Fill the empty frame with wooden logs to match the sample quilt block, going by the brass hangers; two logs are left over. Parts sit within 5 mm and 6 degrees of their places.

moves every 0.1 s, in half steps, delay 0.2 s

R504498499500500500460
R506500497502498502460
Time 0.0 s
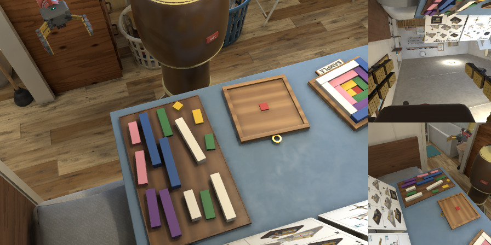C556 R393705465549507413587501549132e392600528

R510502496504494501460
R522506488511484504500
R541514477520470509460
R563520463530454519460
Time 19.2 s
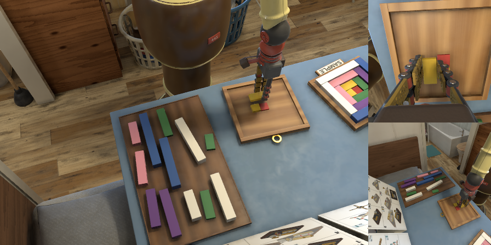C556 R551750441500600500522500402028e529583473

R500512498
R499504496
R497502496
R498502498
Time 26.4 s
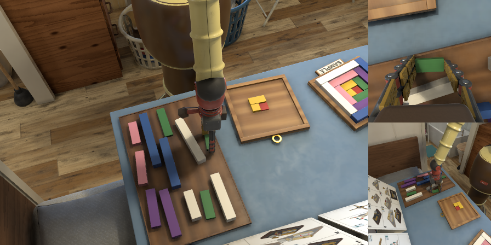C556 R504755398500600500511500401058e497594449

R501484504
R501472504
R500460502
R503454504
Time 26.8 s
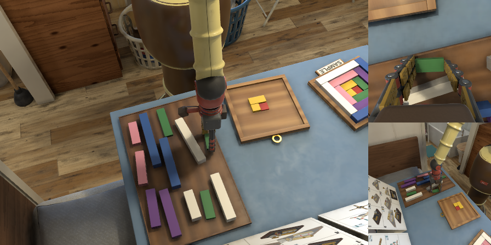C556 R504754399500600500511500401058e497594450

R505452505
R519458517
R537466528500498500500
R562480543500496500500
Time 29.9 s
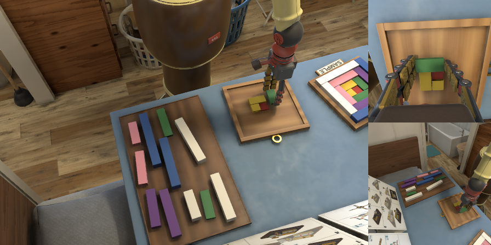C556 R560750439500600500521500402058e534585474

R496510499
R495506497
R495502497
R494502499
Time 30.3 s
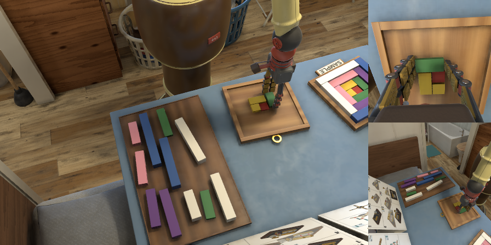C556 R559754439500600500521500402058e535588472

hold
hold
hold
R498498500500502500512
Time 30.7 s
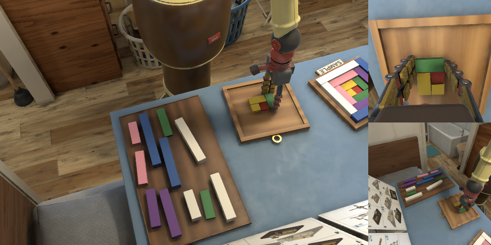C556 R559755438500600500521500402058e534589471

hold
hold
hold
hold
R498496500
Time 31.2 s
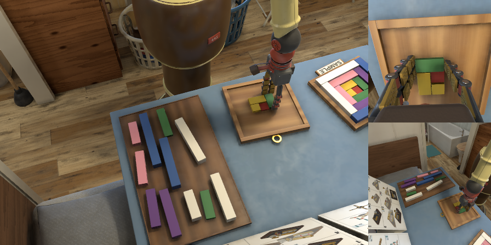C556 R559755438500600500521500402058e535589471

hold
hold
R498492500
R498484500
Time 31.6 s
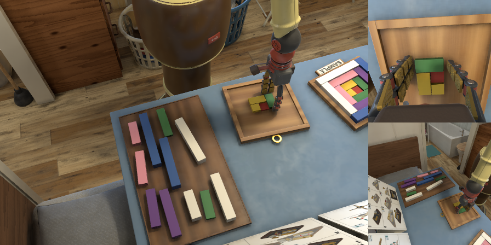C556 R559755438500600500521500402070e535589471

R498472500
R496462501
R491454493500500500534
R485452482
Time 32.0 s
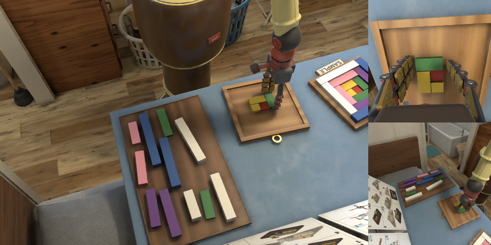C556 R559752438500600500521500402070e534587472

R471458460
R457468434
R443480410
R430490394
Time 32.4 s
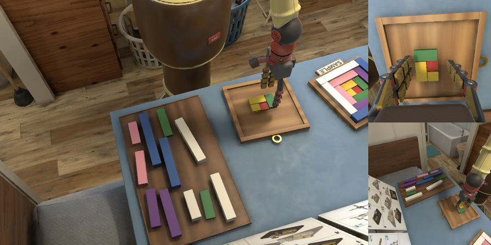C556 R557744435500600500521500402070e529581474

R425496387
R422496385
R422496385
R424496385
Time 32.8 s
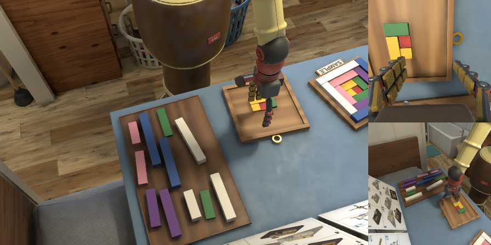C556 R543741413500600501521501402099e519583464

R424498385
R424498385
R424500385
R426502384
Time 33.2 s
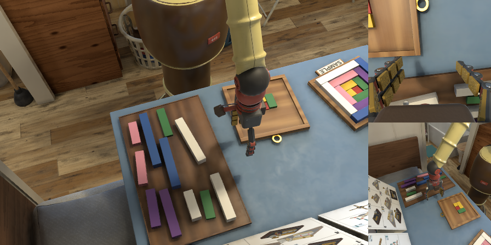C556 R527741388500600501521501402104e509591453

R427508388
R430514392
R440518406
R453522427
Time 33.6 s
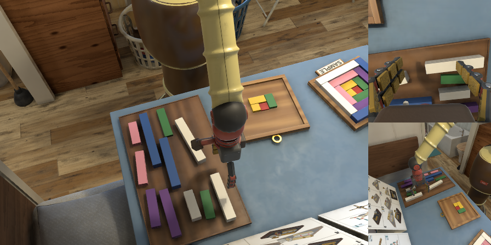C556 R512742363500600501521501402104e499604441

R470522452
R484520476
R494514491
R500510500
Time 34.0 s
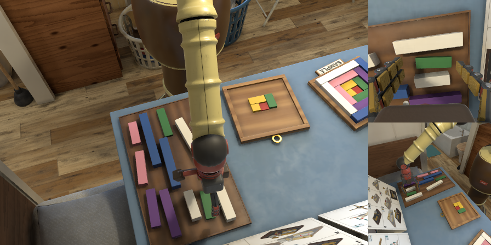C556 R501747346500600502521501402104e494619433

hold
R501502504
hold
hold
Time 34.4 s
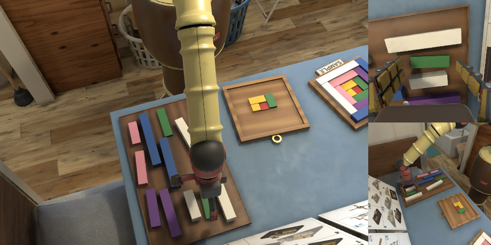C556 R500750344500600500521500402104e493622432

hold
R501494504
hold
R503494506
R503494508
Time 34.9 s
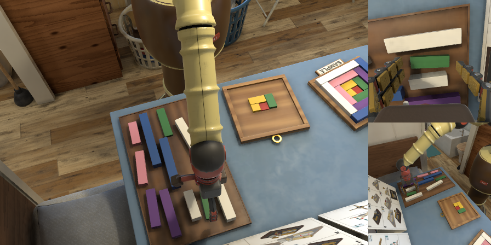C556 R500750344500600500521500402104e493622432

R503494506
hold
hold
R498504502
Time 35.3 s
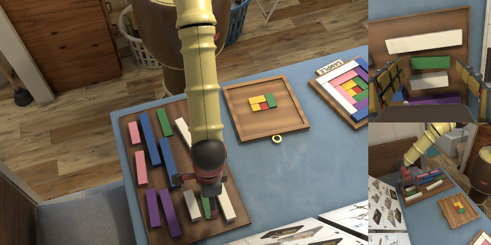C556 R501750345500600500521500402104e493621433

R498514502
R496522501
R496522501
R498516502
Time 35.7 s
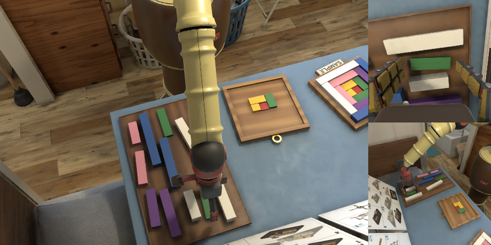C556 R500752345500600500521500402104e493623432

R501510504
R500502502
hold
hold
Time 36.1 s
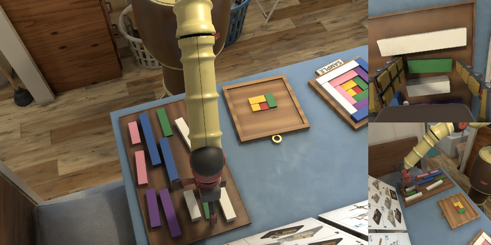C556 R500756344500600500521500402104e493626431

hold
hold
R501496504
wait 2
R500496502500502500476
hold
R501496504500500500500
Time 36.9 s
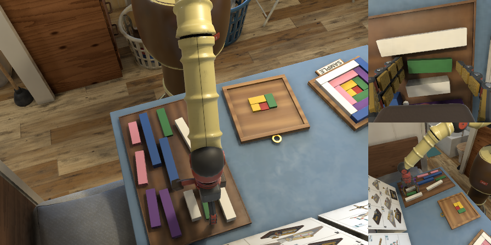C556 R500757344500600500520500402104e493627431

hold
hold
hold
hold
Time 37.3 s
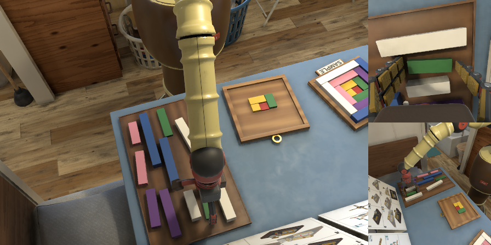C556 R500757344500600500520500402099e493627431

hold
hold
hold
R500492502
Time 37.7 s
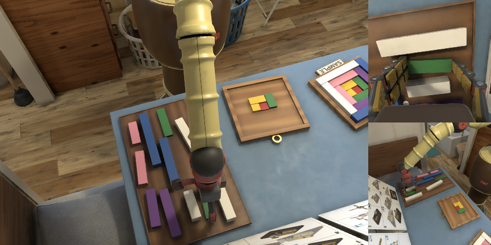C556 R500757344500600500520500402088e493627431

R500484502
R499470504
R499458504
R501452506500502500500
R506452511500504500500
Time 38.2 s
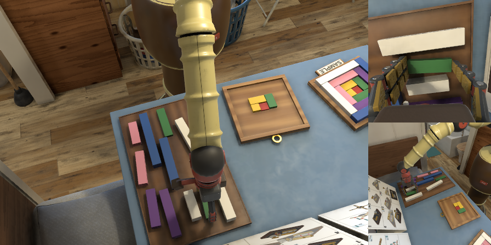C556 R500754344500600500520500402088e493625432

R516456526500512500500
R532466545500524500500
R549478575502538500500
R567488598502552500500
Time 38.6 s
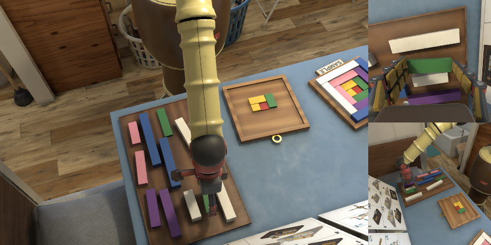C556 R501745346500600500516500401088e494616434

R580494617502562500500
R584496626502568500500
R586496628502570500500
R586496630502570500500
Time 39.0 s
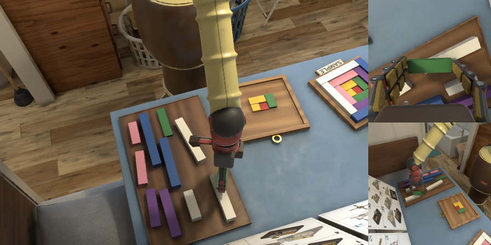C556 R514743365500600499480499402088e501602443

R586500630502570500500
R588502629502570498500
R586506626502568498500
R583512622504566497500
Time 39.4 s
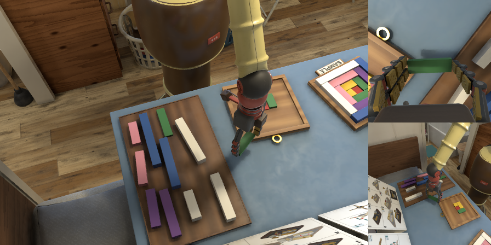C556 R532743392499600499434499425088e512591455

R572516608504558497500
R557518586502546500500
R540516556502530498500
R520518533502516498500
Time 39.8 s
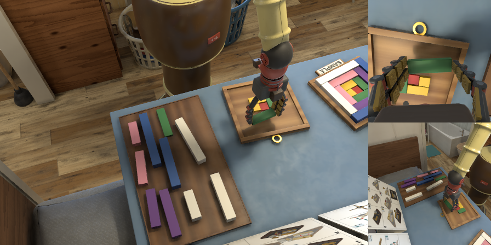C556 R549746417499600499407499464088e524586465

R506514513502508498500
R501508504
R500502498
hold
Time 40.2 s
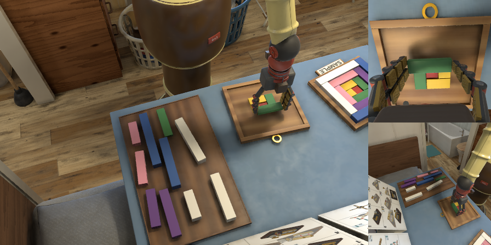C556 R555750426500600500402500478088e529588468

R498498500
hold
hold
hold
hold
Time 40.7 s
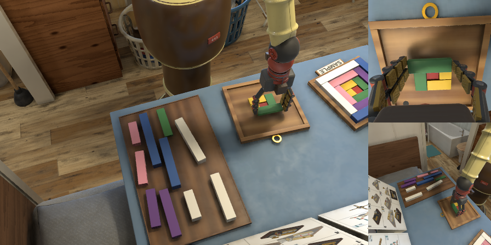C556 R555750425500600500402500479088e529589467

R496498499
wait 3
R498502500
R498510498
R498516498
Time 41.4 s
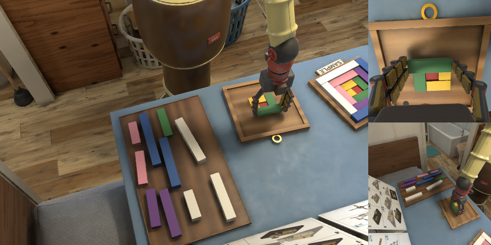C556 R555751425500600500402500479088e529589467

R496516501
R494512503
R495504505
R495502507
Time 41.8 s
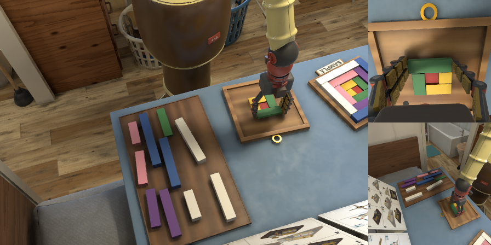C556 R555753424500600500402500479088e529591465

R495502505
hold
hold
R498496502
